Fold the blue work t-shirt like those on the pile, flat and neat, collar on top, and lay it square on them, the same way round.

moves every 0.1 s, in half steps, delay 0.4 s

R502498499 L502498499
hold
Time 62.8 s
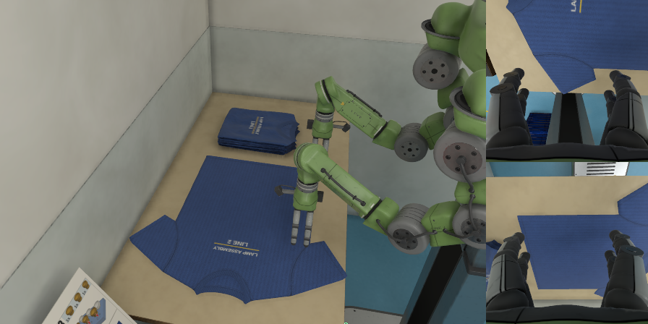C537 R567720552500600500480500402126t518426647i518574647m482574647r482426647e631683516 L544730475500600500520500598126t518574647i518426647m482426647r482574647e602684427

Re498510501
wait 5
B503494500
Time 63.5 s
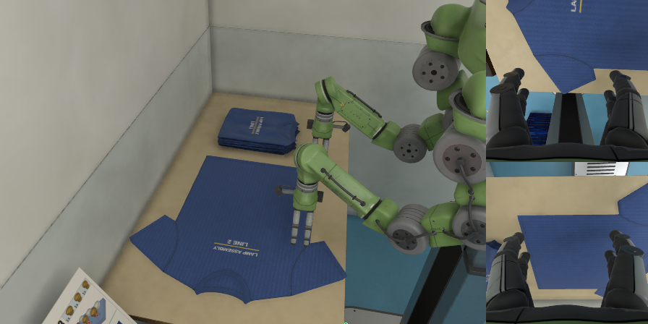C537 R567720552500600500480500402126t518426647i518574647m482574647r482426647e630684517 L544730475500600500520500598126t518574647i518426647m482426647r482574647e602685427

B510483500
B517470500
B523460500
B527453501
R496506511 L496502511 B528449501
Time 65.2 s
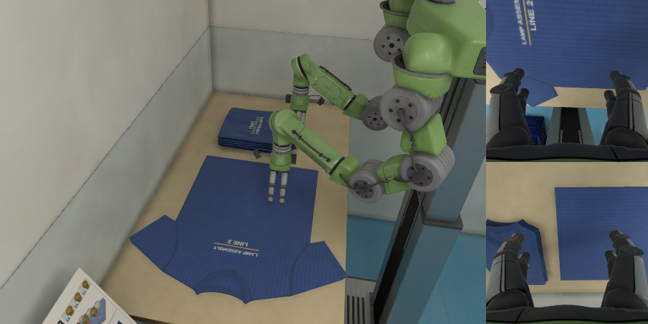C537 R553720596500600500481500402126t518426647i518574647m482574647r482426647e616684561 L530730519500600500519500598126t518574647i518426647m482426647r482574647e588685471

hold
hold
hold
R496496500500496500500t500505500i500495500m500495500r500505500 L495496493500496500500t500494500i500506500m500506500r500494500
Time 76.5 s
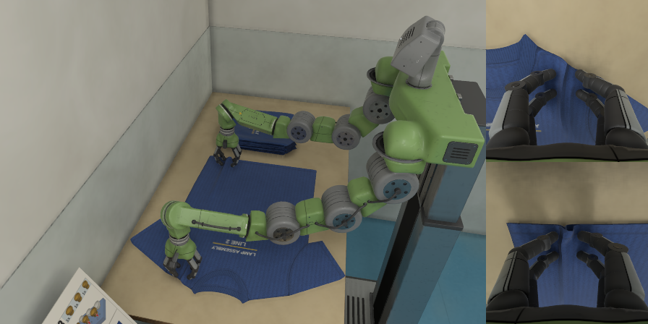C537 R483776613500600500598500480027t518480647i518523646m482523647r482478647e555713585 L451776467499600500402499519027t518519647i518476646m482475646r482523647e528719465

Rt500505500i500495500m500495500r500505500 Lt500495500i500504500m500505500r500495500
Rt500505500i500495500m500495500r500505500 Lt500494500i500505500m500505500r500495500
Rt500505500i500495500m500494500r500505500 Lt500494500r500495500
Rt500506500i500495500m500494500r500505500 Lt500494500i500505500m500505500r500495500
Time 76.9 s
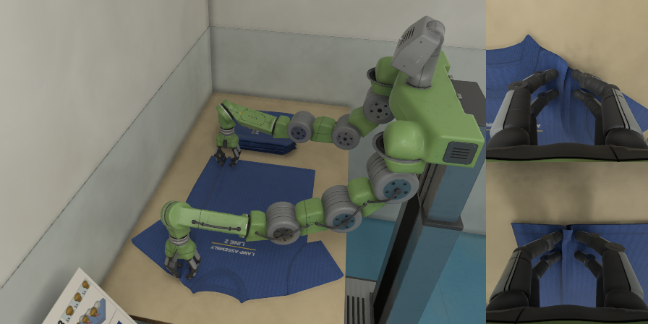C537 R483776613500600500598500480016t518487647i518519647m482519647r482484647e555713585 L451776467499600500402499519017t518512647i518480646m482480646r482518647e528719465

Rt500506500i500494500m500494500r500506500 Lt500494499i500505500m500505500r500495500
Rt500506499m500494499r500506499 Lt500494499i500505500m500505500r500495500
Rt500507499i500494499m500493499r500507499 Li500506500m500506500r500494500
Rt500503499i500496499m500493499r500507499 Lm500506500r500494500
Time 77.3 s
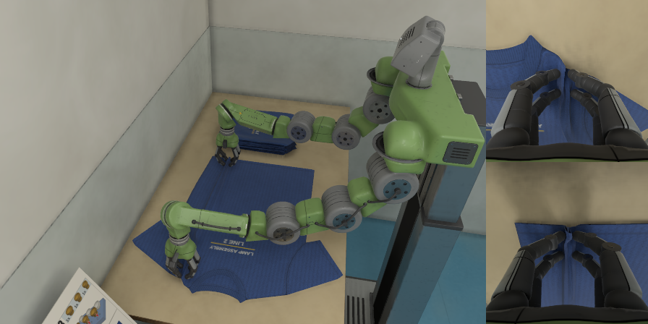C537 R483776613500600500598500480009t518491647i518515647m482515647r482487647e555713585 L451776467499600500402499519009t518507647i518482647m482483647r482514647e528719465

Ri500498499r500507499 Li500502499m500507499r500494499
Rt500508496i500491496m500492496r500509496 Lm500508499r500493499
Rt500518491i500477489m500477488r500523487 L502508499i500505498m500505498r500496498
Rt500526484i500465479m500465478r500535477 Lt500487493i500520492m500520491r500482491
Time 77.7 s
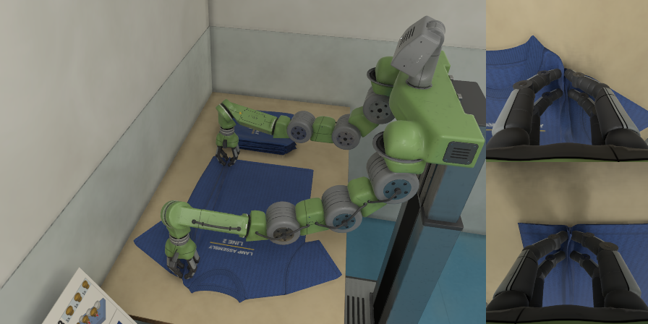C537 R483776613500600500598500480002t518495648i518513648m482511647r482490647e555713585 L451776467499600500402499519003t518503647i518484647m482486647r482509647e528719465

R504504498t500529481i500461475m500462474r500538473 L504504498t500478487i500533483m500533481r500469480
R504498498 L504496498t500473481i500540475m500540474r500463473
R504488498 L502488499t500473482
R504480500m500463475 L502480499
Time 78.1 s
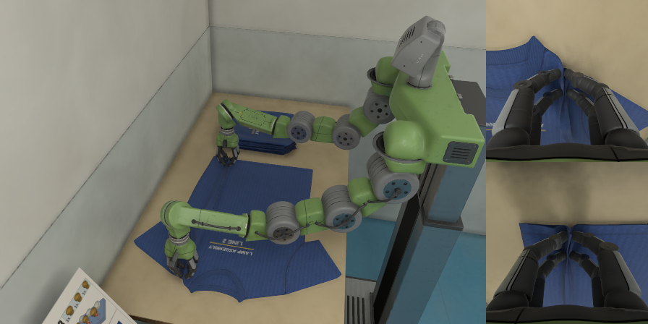C537 R483776613500600500598500480001t518496647i518513647m482510647r482492647e555713585 L451776467500600500402500519001t518502647i518485647m482487648r482506647e528719465

R504472500r500537474 L504470500
R504468500 L506466498
R502466499 L504466498
R502466499 L502468499
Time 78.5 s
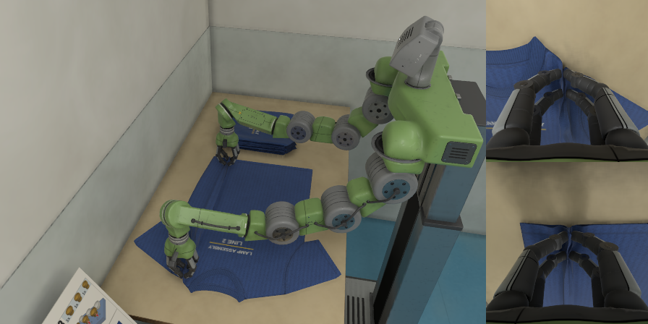C537 R483774613500600500598500480000t518497647i518513647m482510647r482492647e556713585 L451774467500600500402500519000t518501647i518485647m482488647r482505646e528719465

R502468499 L503468501
R503468501 L504468500
R503468501 L504468498
R503466501 L502468499
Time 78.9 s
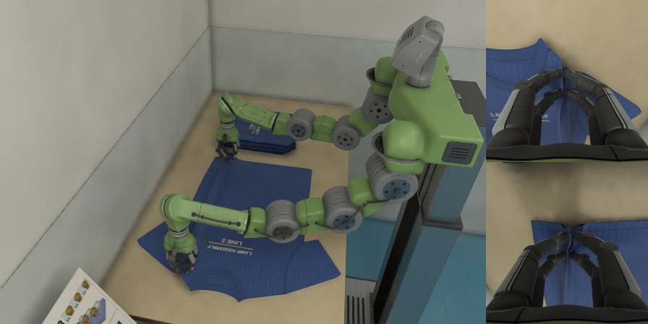C537 R483768613500600500598500480000t518497647i518513647m482510647r482492647e556710585 L451768467500600500402500519000t518501647i518485647m482488647r482505646e528717465

R504466498 L502466499
R502468499 L502466499
R502472499 L504472498
R503476501 L504476498
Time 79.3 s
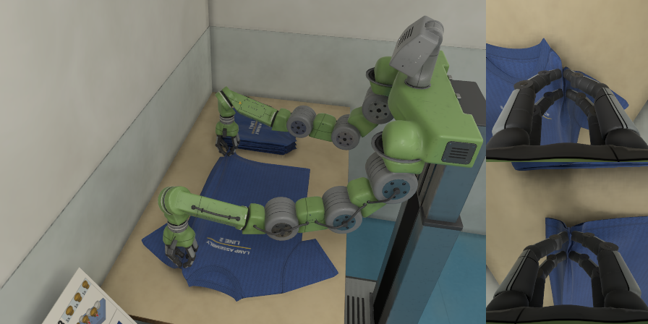C537 R483760613500600500598500480000t518497647i518513647m482510647r482492647e555706585 L451760467500600500402500519000t518501647i518485647m482488647r482505646e527713465

R504482498 L504482498
R504486498 L502486499
L503492501
hold
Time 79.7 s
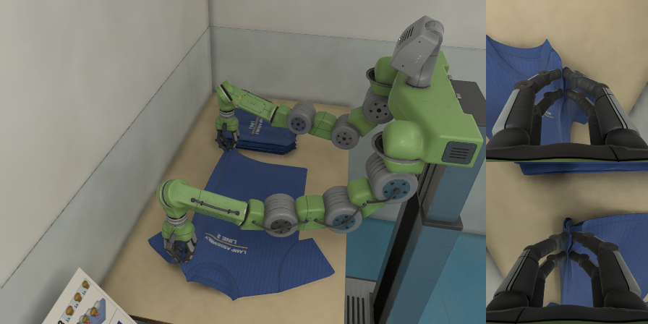C537 R483754613500600500598500480000t518497647i518513647m482510647r482492647e555703585 L451754467500600500402500519000t518501647i518485647m482488647r482505646e527710465

L504498498
R503498501 L504498498
hold
hold
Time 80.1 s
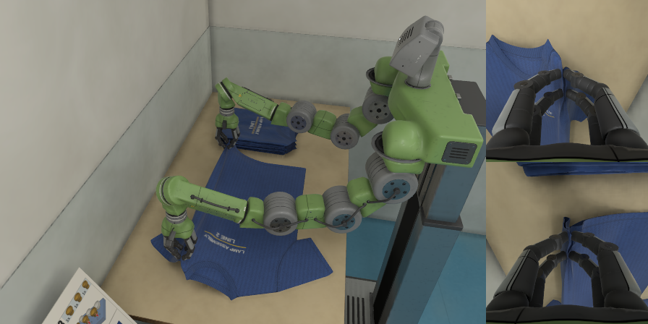C537 R483753613500600500598500480000t518497647i518513647m482510647r482492647e555702585 L451752467500600500402500519000t518501647i518485647m482488647r482505646e526709465

hold
hold
hold
hold
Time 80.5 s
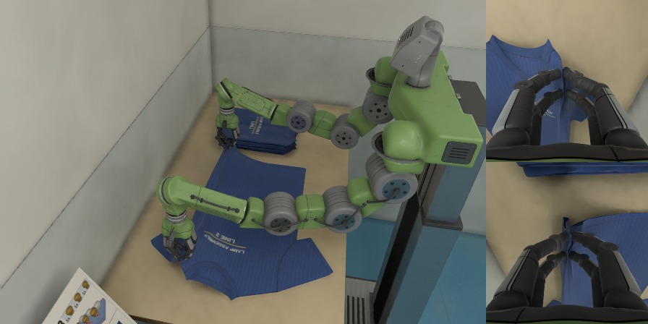C537 R483753613500600500598500480000t518497647i518513647m482510647r482492647e555702585 L451752467500600500402500519000t518501647i518485647m482488647r482505646e526709465

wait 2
L502496499
R504490498 L502490499
R502480499e496476500 L504480498e496480502
R502470499e496464500 L504470500e498468501
R504460498e496458502 L504460500e496458502
R504454500e496454502 L504454500e496454502
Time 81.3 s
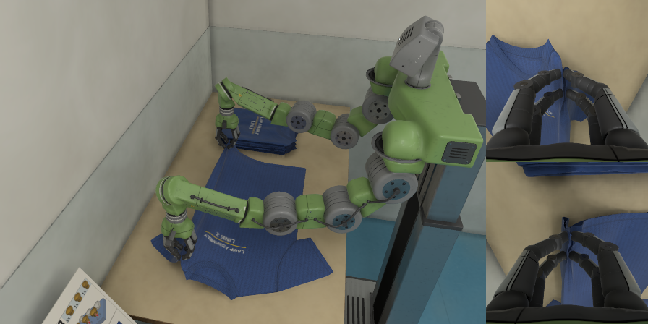C537 R483752613500600500598500480000t518497647i518513647m482510647r482492647e555702585 L451752467500600500402500519000t518501647i518485647m482488647r482505646e526709465

R503444501e496448502 L504444498e496446500
R504442500e496446502 L504440498e496444500
R504446498e496450500 L504444498e494448501
R502452499e494454501 L502452499e494454501
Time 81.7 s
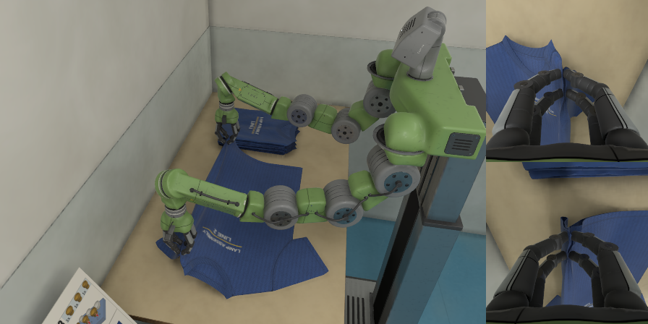C537 R483745613500600500598500480000t518497647i518513647m482510647r482492647e555695585 L451745467500600500402500519000t518501647i518485647m482488647r482505646e526703465

R502458499e494458501 L502460499e496458502
R502458499e496458502 L504458500e496458502
R504456498e496458502 L504456500e496456502
R504458500e496458502 L504458498e496456502
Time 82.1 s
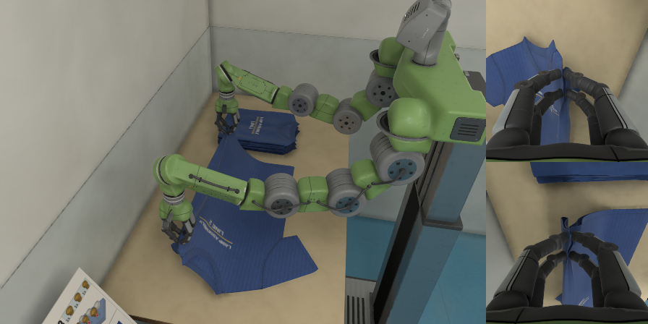C537 R483733613500600500598500480000t518497647i518513647m482510647r482492647e555684585 L451733467500600500402500519000t518501647i518485647m482488647r482505646e526692465

R504458500e496458502 L504458498e496456500
R504456498e496456502 L504456498e496456500
R502456499e494456501 L504454500e496456502
R502458499e494458501 L504456500e496456502
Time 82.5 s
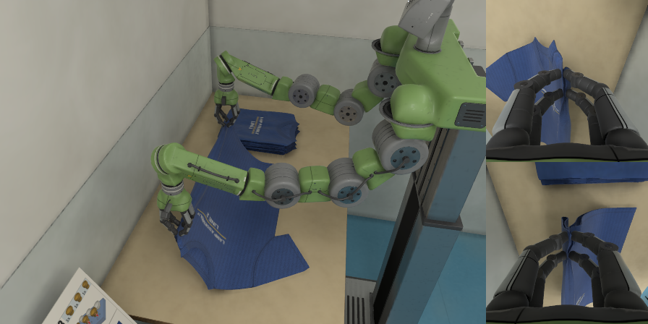C537 R483724613500600500598500480000t518497647i518513647m482510647r482492647e555675585 L451724467500600500402500519000t518501647i518485647m482488647r482505646e526683465

R504458500e496458502 L502458499e496458500
R504458500e496460502 L504460498e494460501
R504462500e494462502 L504462498e496462500
R502462499e494462501 L504462500e496460502
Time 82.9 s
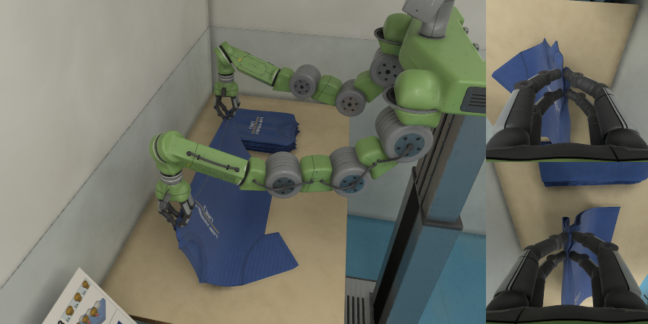C537 R483715613500600500598500480000t518497647i518513647m482510647r482492647e555666585 L451715467500600500402500519000t518501647i518485647m482488647r482505646e526674465

R502458499e494460501 L504458500e496458502
R504458498e496460500 L504458498e496458500
R504464500e496462500 L504462498e496462500
R504472500e496468502 L504472498e496468502
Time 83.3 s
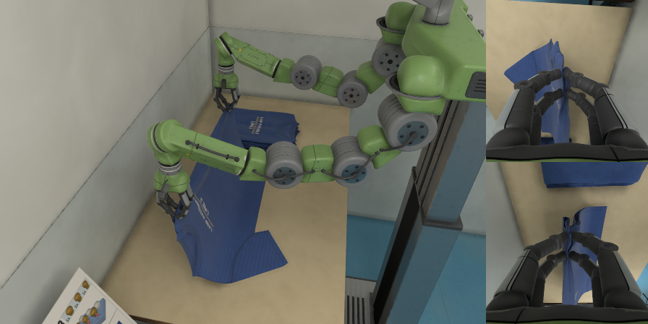C537 R483707613500600500598500480000t518497647i518513647m482510647r482492647e555657585 L451707467500600500402500519000t518501647i518485647m482488647r482505646e526665465

R504482498e496478500 L504482500e496476502
R504492498 Le498486501
hold
hold
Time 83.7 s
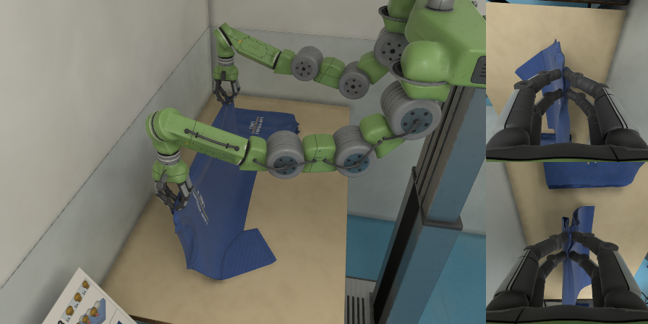C537 R483698613500600500598500480000t518497647i518513647m482510647r482492647e555647585 L451698467500600500402500519000t518501647i518485647m482488647r482505646e526655465

hold
hold
hold
L504496498
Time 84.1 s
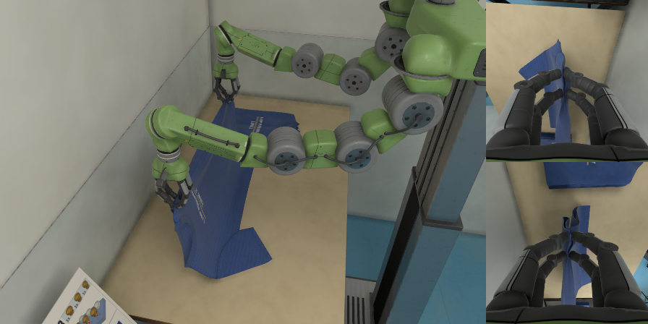C537 R483698613500600500598500480000t518497647i518513647m482510647r482492647e555646585 L451698467500600500402500519000t518501647i518485647m482488647r482505646e527654465

hold
hold
hold
hold
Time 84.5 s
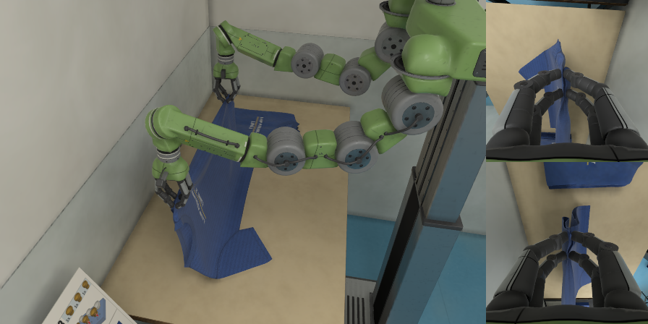C537 R483698613500600500598500480000t518497647i518513647m482510647r482492647e555646585 L451698467500600500402500519000t518501647i518485647m482488647r482505646e527654465

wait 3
R500490500502500504500 L502490499501500502500
R498480501502500506500 L500480500501500506500
R496472502502500510500 L498472501502500510500
R492466501502500514500 L496466502504500514500
R486458504503500518500 L494456501503500518500
R484452503503500518500 L490452502504500520500
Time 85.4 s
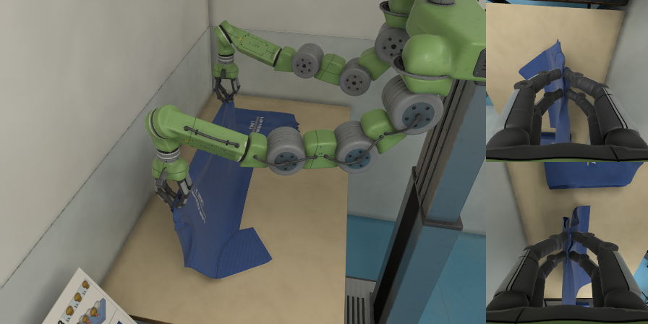C537 R483697613499600500598501480000t518497647i518513647m482510647r482492647e555646585 L451697467499600500402499519000t518501647i518485647m482488647r482505646e527654465

R482450503504500520500 L486450502504500520500
R480452504504498520500 L484452503504500520500
R480454504502500521500 L484452503504500520500
R477454503502500521500 L482454503504502520500
